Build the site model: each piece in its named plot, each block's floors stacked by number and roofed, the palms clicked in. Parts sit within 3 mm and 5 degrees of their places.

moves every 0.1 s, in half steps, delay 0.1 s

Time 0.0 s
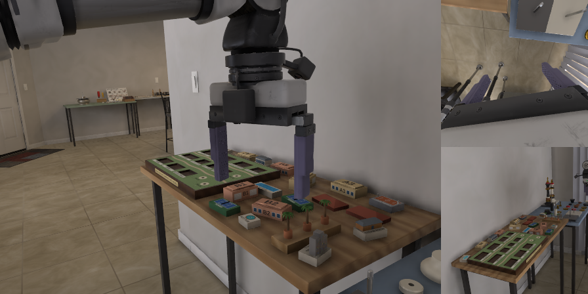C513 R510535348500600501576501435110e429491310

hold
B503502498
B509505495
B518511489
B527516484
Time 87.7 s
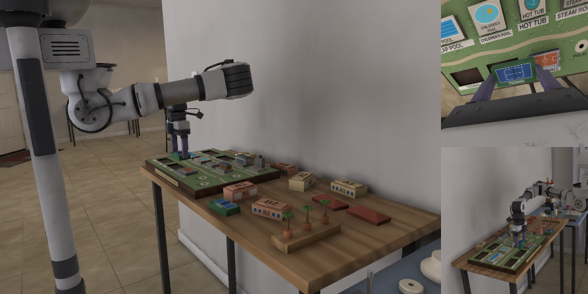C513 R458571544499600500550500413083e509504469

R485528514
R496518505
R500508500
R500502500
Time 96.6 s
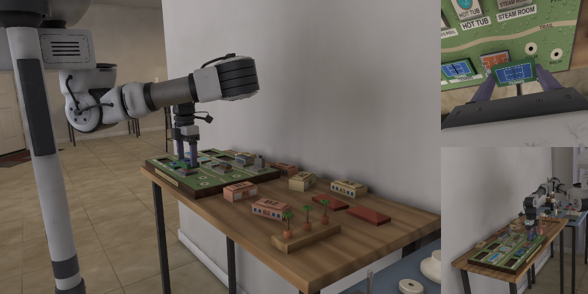C513 R468571517499600500553500415083e509502437

R456498589
R456500589500502500500
R456500589e486502609
R456500589e479496602
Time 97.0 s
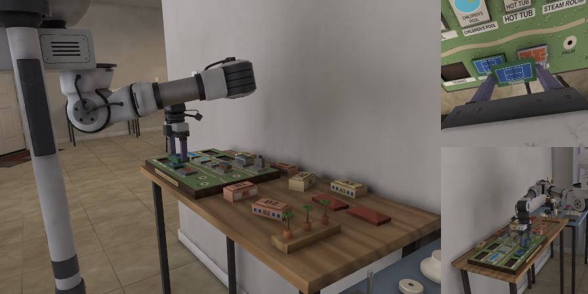C513 R458571537499600499552500415083e510503463

R456500589
R456500589503502500500
R458504586
R460510580e463510580
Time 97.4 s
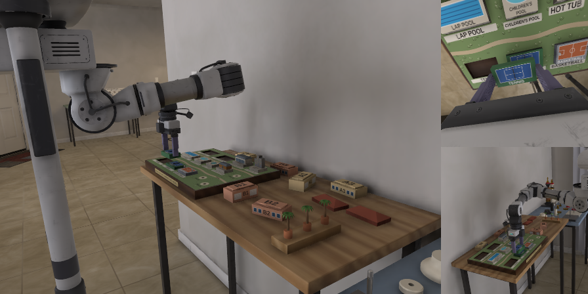C513 R448571556499600500551500414083e503504485

R467520568500500500500e465510566
R476526549e473516550
R486524529e485516526
R493518512e494510511
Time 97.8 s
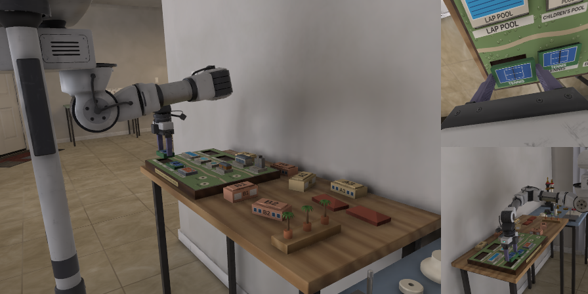C513 R440575571499600499551500414083e496507500

Re499502502
hold
hold
hold
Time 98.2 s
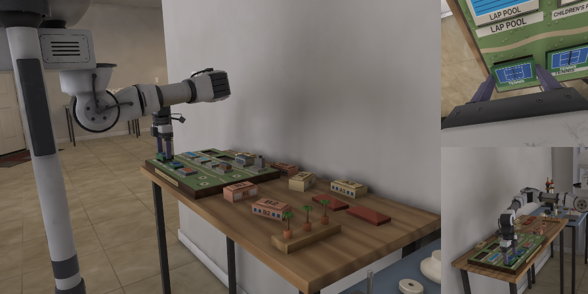C513 R439578573499600500551500414083e495508502

hold
R502502501
R502506501
R500508500
R500510500
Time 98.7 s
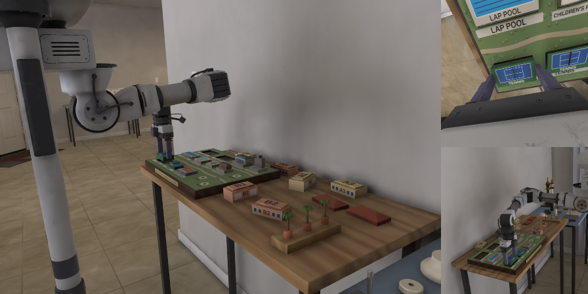C513 R439578573499600500551500414083e495508502

R500514500
R500516500
R498514499
R500512500
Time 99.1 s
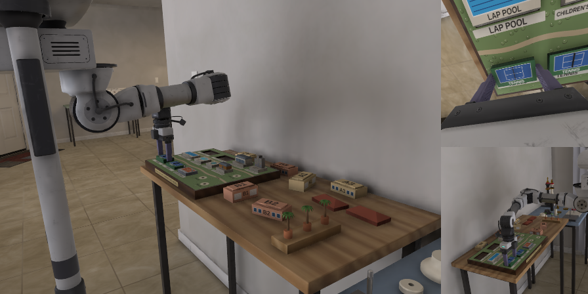C513 R439581573499600500551500414083e495510502

hold
hold
hold
R500502500500502500510
hold
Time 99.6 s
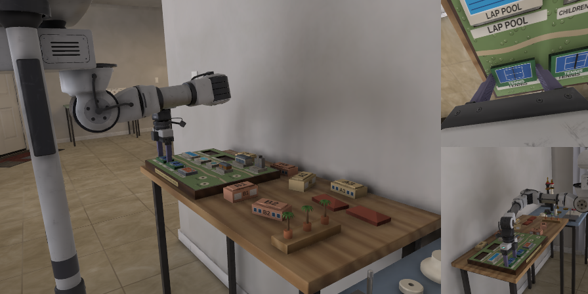C513 R439582573499600500551500414083e495511502

hold
hold
hold
hold
R500496500
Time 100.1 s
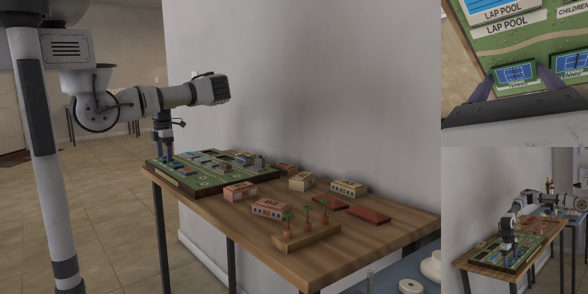C513 R439582573499600500550500414093e495511502

R500484500
R502468497
R505452494e503470490
R513454482500500500466
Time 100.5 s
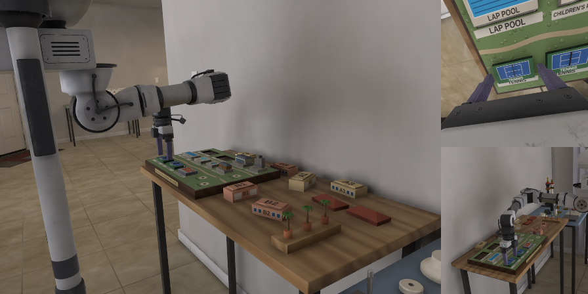C513 R440577572499600500550500413093e495509502

R528470463
R543488442
R555496426e541494418
R561500418e541492406
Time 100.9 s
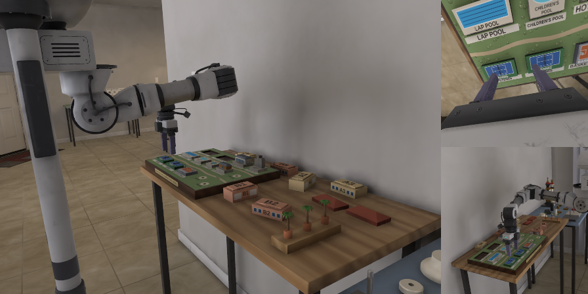C513 R447572563499600500550501414066e500505493

R562500417e535492399
R562500417e529494394
R562500417e522496394
R562500417e515498394
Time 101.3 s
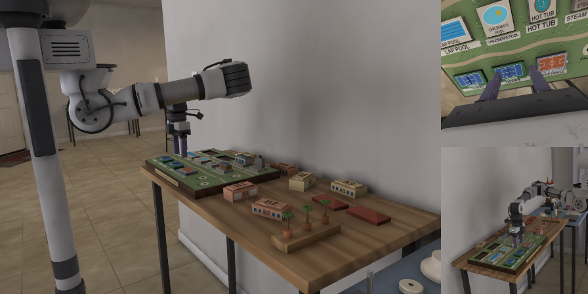C513 R461572545499600501550501414059e508503471

R562500417e509500387
R562502417e501502388
R562502417e493500385
R562500417e485498386
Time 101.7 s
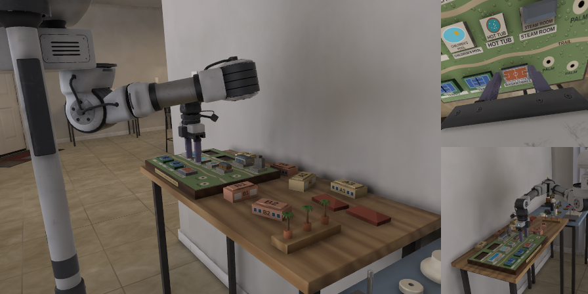C513 R475572526499600501550501414059e510503446

R561498415e477498390
R562500417e471502396
R562502417e464502398
R562504417e459504404
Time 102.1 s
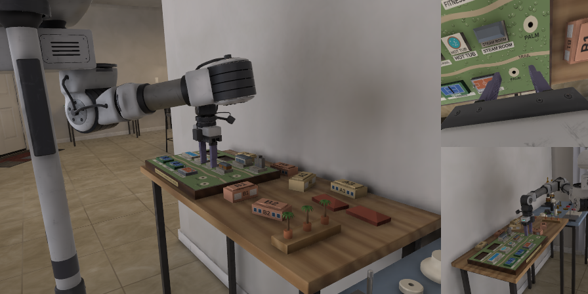C513 R489572508499600501550501414059e505504421

R562508417e456506412
R562512417e454510421
R562514417e452508427
R555514426e457506440
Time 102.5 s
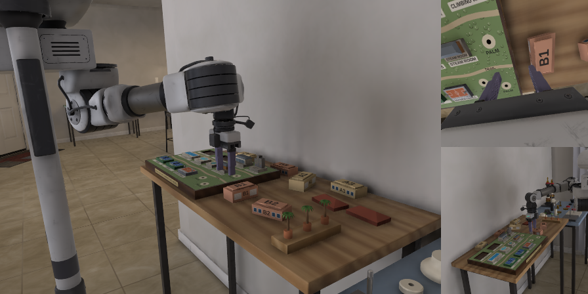C513 R502574489499600501550501414059e496505401

R543512442e467506458
R528508463e479504474
R514506481
hold
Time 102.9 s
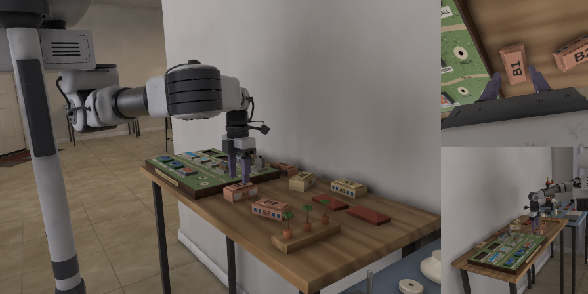C513 R511576478499600501550501414059e488507391

hold
R500500500
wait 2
R500504500
R502510501
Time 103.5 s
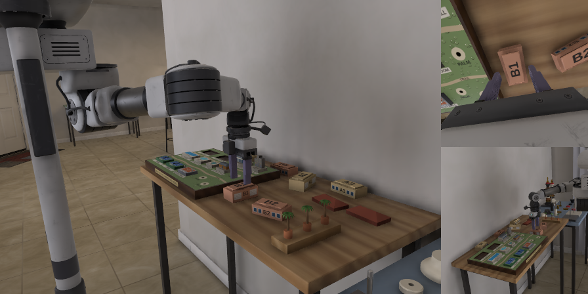C513 R511576478499600500550501414059e488507391

R502520501
R500528500
R500532500
R500532500
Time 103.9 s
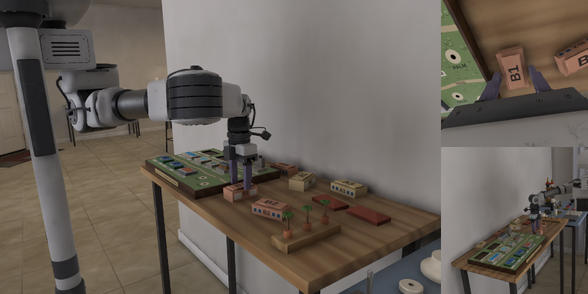C513 R511580478499600500550501413059e488509391

R499524502
R500514500
hold
hold
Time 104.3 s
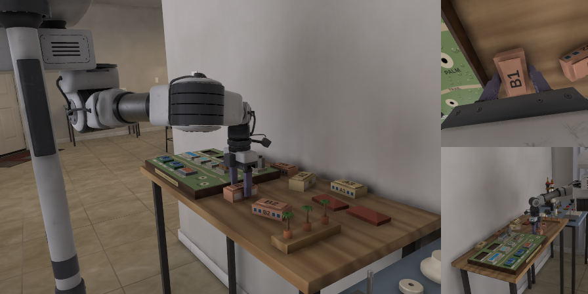C513 R511586478499600500550501413059e489512391

R500500500500500500481
hold
hold
hold
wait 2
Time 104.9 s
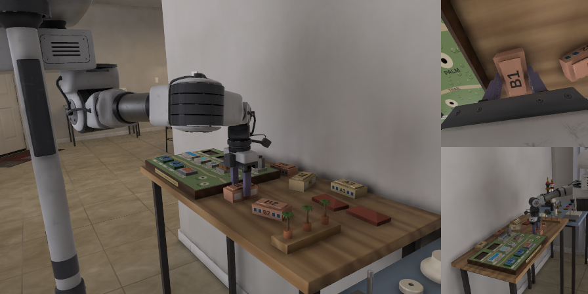C513 R511586478499600500550501413049e489512391

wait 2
R499492502
R498482506500502500500
R498464519500510500500e511478516
R498446536500518500500e520468527
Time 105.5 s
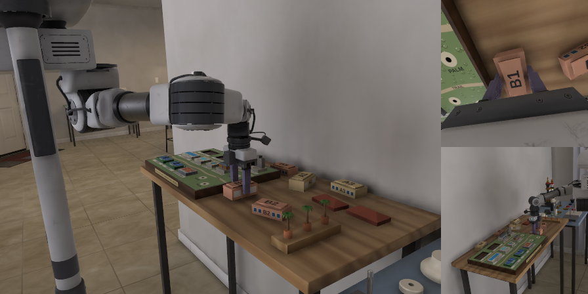C513 R511583479499600500549501413049e489512392

R497438555500526500500e531466546
R493438570500534500500e537468555
R492442581500540500500e542468571
R493448587500542500500e541470578
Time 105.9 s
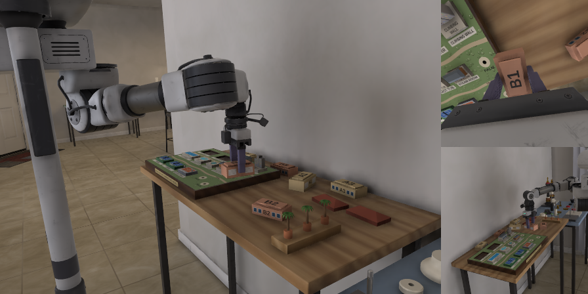C513 R510570492499600500528500404049e495505401

R492460591500544500500e538468583
R491472593500546500500
R492484594501546498500
R492494594501546498500
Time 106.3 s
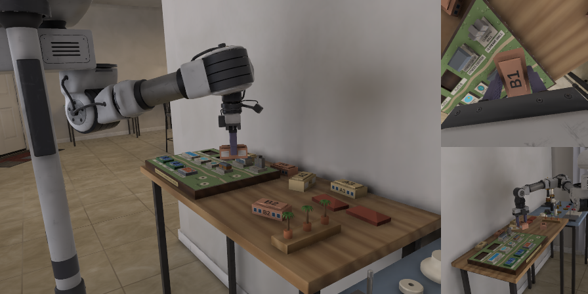C513 R508562512499600500495500400049e504498419

R492500594502548501500e521490593
R492500594502548501500e514486595
R492498594501546498500
R491498596501546498500
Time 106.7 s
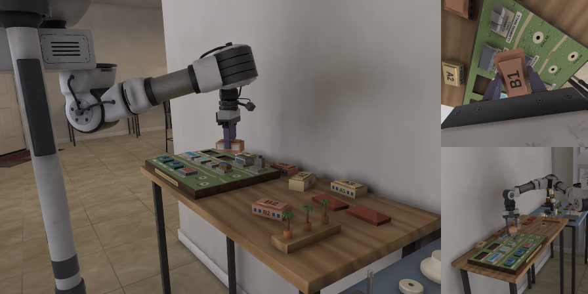C513 R506562533499600500460500408049e508496440

R491502596500546500500
R491506593500546500500
R492512591501544498500e490502590
R493520587501542498500e487506585
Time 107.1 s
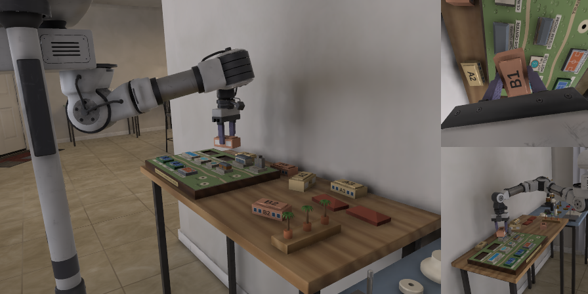C513 R503563554499600500431499428049e509497461

R495532574501536498500e488518573
R496546559501530498500e490526557
R498548536503520500500e495528536
R498542516e499522514
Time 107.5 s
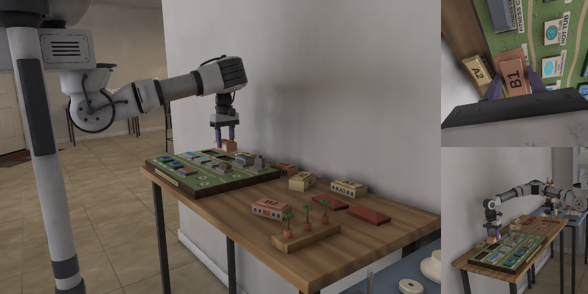C513 R502571569499600500415499448049e506500478

R499528504500502500500
R499514502
hold
hold
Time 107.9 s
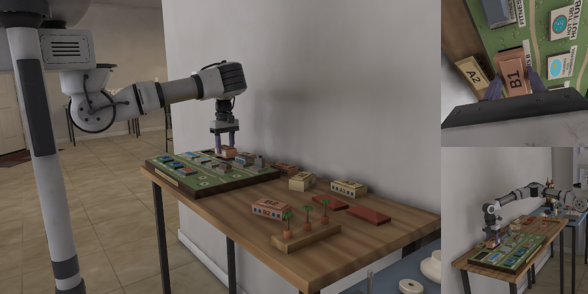C513 R502576570499600500414500450049e505504480

R501500498
hold
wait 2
R500502500
R500504500
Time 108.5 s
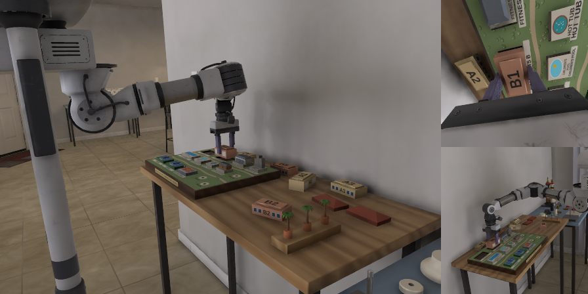C513 R502576570499600500414500449049e505504480

R500508500
R500512500
R500516500
R500516500
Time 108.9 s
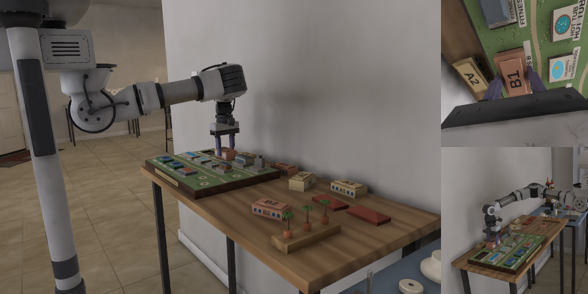C513 R502579570499600500414499449049e506505480

R500512500
R500508500
hold
hold
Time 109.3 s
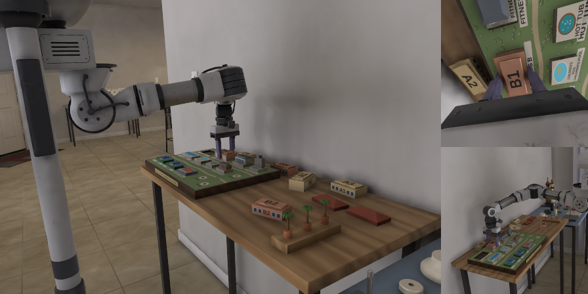C513 R502581570499600501414500449049e506506480

hold
R500506500500500500510
hold
hold
hold
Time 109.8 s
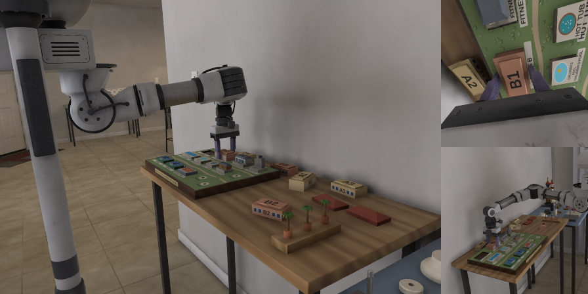C513 R502581570499600501414500449059e506507480

R500492500
R500480500
R501464498
R502446491e498464489
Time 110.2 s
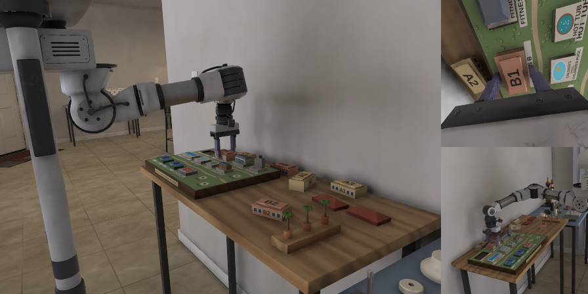C513 R502579570499600501414500449059e506506480

R505438476
R509442454500496500500
R516458432500494500500
R519476414500494500500e512478417
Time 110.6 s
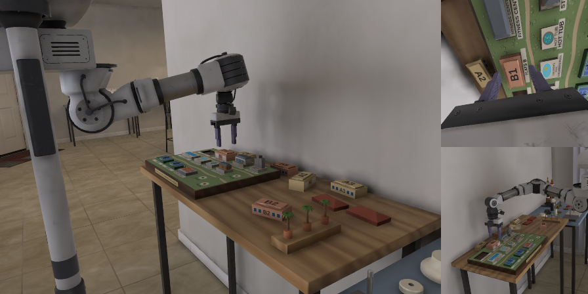C513 R504566563500600501415500448059e506499474

R519490404499492502500e509482407
R519494402499492502500e505486404
R520498400500492500500e500492403
R523502400500492500500e495494404
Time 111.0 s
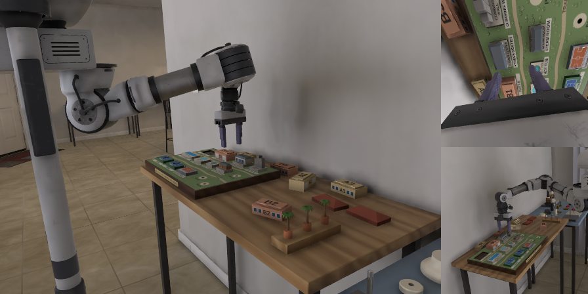C513 R508564542500600501418500443059e509495454

R523500400500492500500
R521500398497492500500
R521500398497492500500
R520500400499492502500e472500407
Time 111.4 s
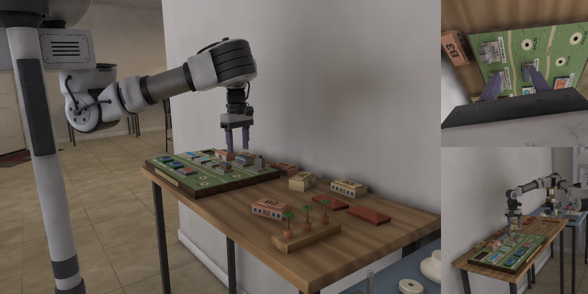C513 R513564520500600501421500438059e506494432

R520500400500492500500e465496409
R523502400500492500500e460498413
R523504400499492502500
R520506400499492502500
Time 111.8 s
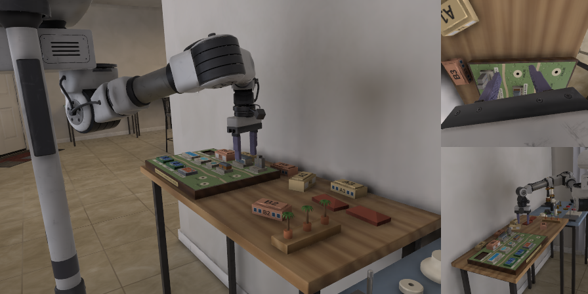C513 R518564497500600501426501433059e499494411

R521512401500492500500
R521520401498492499500e450510430
R521528401498492499500e449510437
R520532403500492500500e449514442
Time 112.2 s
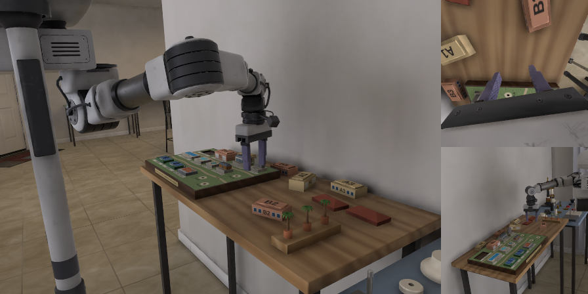C513 R523567476500600501430501429059e489497394

R519536404500492500500
R519536407499494502500
R518532419499494502500
R515526434498494499500
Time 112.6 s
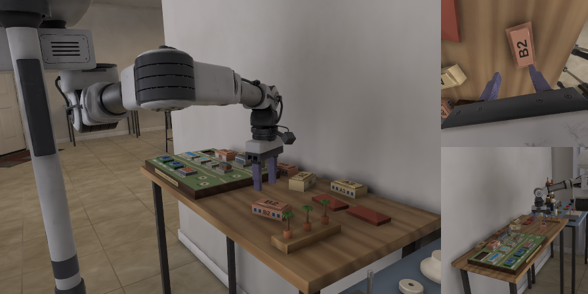C513 R527575455499600501434500425059e477501382

R510518453
R504510475
R502504491500500500500
hold
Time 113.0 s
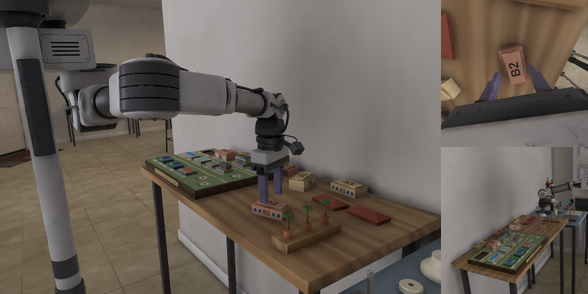C513 R529579446500600501436501424059e472504377

hold
R500500500
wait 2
R500504500e500496500
R500508500e502498501
R500518500e505504504
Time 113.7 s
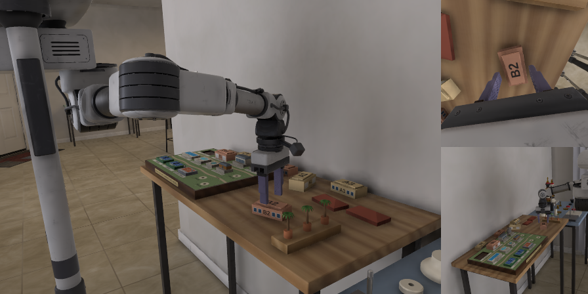C513 R529579446500600501436501423059e472504377

R500528500
R500530500
R500528500
R500520500
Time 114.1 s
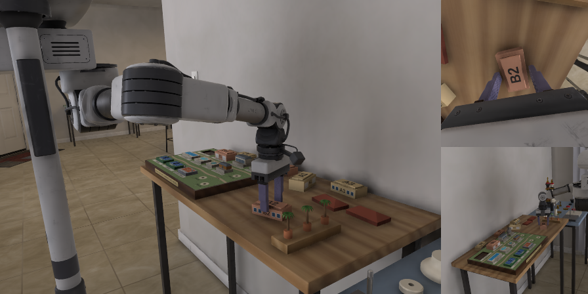C513 R529585446500600501436501423059e473506377

R499512502
R500506500
hold
hold
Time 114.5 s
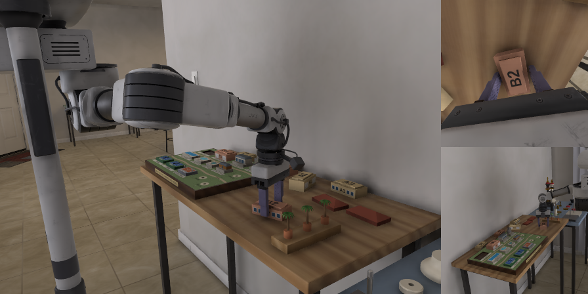C513 R529587446500600501436501423059e473508377

R500500500500500500481
hold
hold
hold
hold
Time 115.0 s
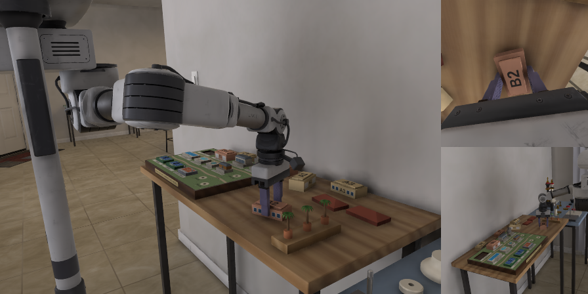C513 R529587446500600501436501423049e473508377

hold
R499492502500500500490
R498480506
R496460519500502500500
R491444538e515468516
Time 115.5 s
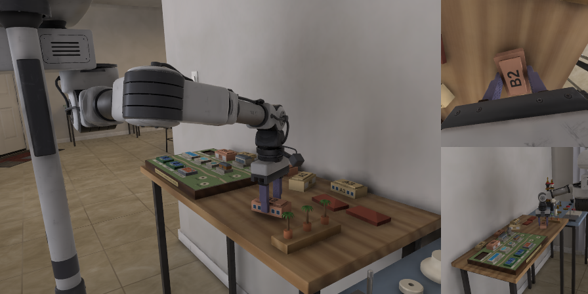C513 R529584447500600501435501424049e473507377

R489436559500504500500e525460526
R485436574500506500500e534462535
R483440582500506500500
R483444587500508500500
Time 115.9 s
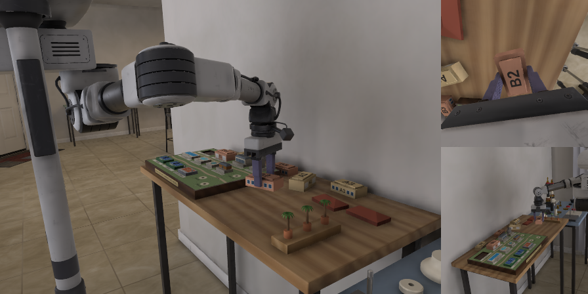C513 R526571461500600501433501426049e478500383

R481456588502508501500
R481470593502506501500e547476560
R481482596500508500500
R481492596500508500500
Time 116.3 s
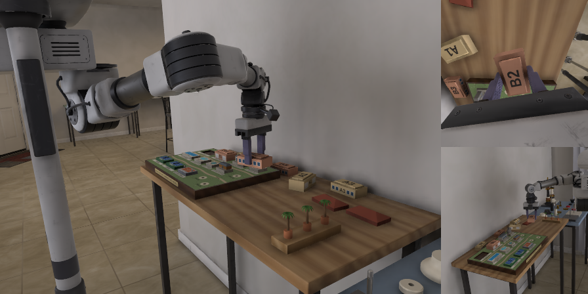C513 R522562481500600501429500430049e488494394

R479498594500508500500
R478500596500508500500e544494578
R480500597501508498500e539490582
R480500597501506498500e535494584
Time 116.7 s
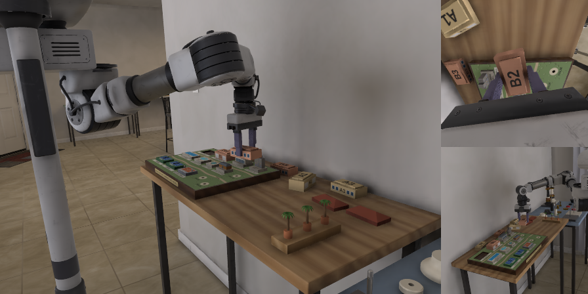C513 R517562502500600500424500435049e499493411

R480500597502506501500e533500587
R480500597502508501500e527502590
R481500596500508500500e522502591
R478500596501508498500e516502592
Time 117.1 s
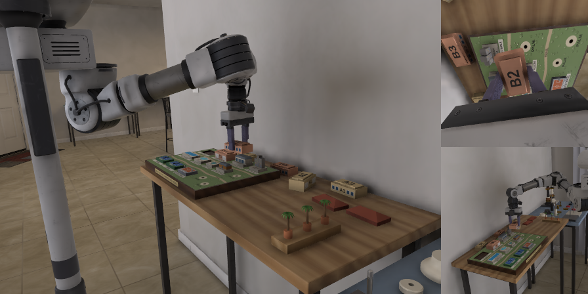C513 R512562523499600500421500439049e506492431

R478500596501508498500e511502593
R481504596500508500500e507508595
R481510596500506500500e502512594
R478516596501506498500e498516593
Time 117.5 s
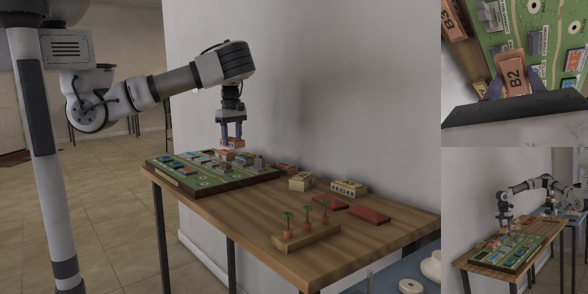C513 R508562545499600500417499444049e508493452

R481522593501508498500e493520590
R483526587503508500500e489522584
R486526572502506501500e487520570
R489520554500504500500
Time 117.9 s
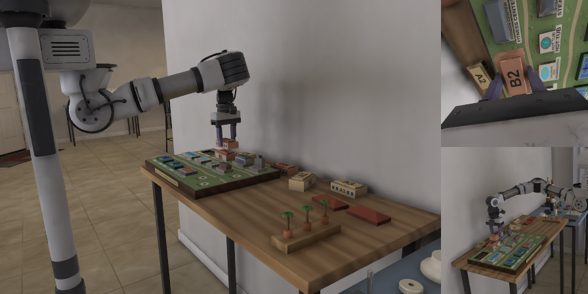C513 R503568564499600500414500448049e507497472

R494512531501502498500
R498506513
hold
hold
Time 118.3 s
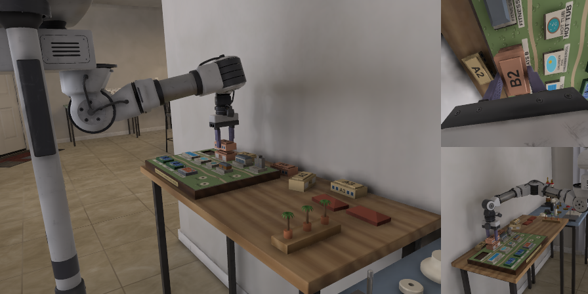C513 R502570570500600501414500450049e505500480

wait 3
R500502500
R498504499
R498508499
R500512500
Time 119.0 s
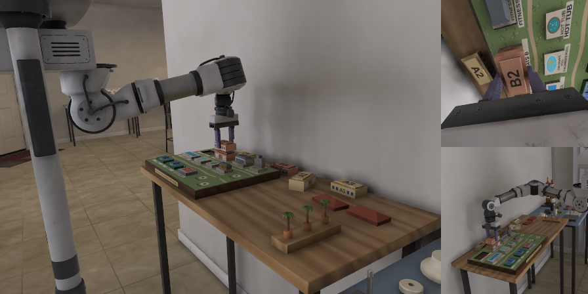C513 R502571570500600501414500450049e505500480

R500512500497500500500
R500510500
R499510502500500500500
R499508502
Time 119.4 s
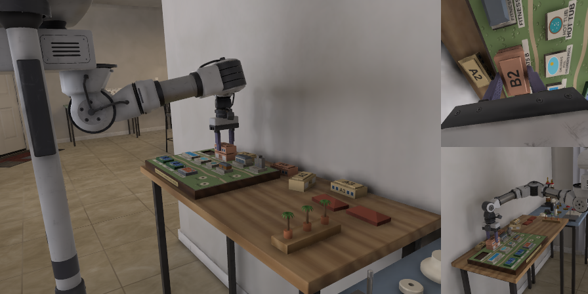C513 R502573570500600499414499450049e505501481

R500504500
hold
hold
R500504500500500500510
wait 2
